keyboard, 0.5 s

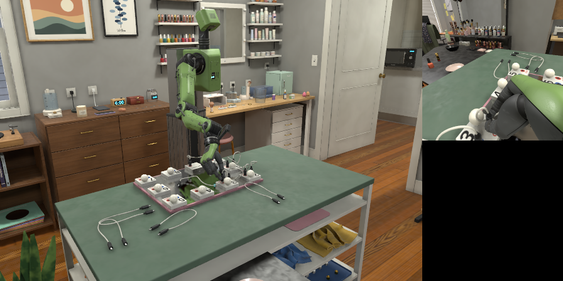R 28 520 1218, 45 81 -37, -63 0 -78, 0, tips 14 36 124, 16 57 126, 6 44 64, -10 43 57. Base. Camera 1415, -1 29 96, 100 2 0

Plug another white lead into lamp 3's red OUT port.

> f2 middle 0 1 -1 ring 0 0 -1
